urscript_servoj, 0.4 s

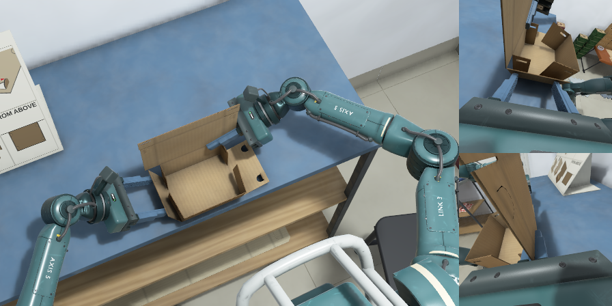R joints 81 35 -90 72 -27 52 -88, 562 -37 77, 1 93 -37, 100 2 8, 1. L joints 59 48 -59 88 -60 64 -64, 508 119 47, 2 -85 -53, -100 -3 0, 70. Torso joints 265. Base. Camera 2 177 1262, 40 -18 -90, -40 -92 1
servoj([1.4069, 0.6195, -1.5738, 1.2557, -0.4756, 0.9155, -1.5297]) # right
rq_move(252) # right
servoj([1.0242, 0.8308, -1.0284, 1.5390, -1.0548, 1.1236, -1.1204]) # left
rq_move(94) # left
set_torso([0.265])
set_base([0.000, 0.000, 0.0000])

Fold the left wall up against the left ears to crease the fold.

servoj([1.4074, 0.6212, -1.5750, 1.2593, -0.4777, 0.9099, -1.5298]) # right
rq_move(255) # right
servoj([1.0294, 0.8017, -1.0485, 1.5522, -1.0407, 1.0729, -1.1079]) # left
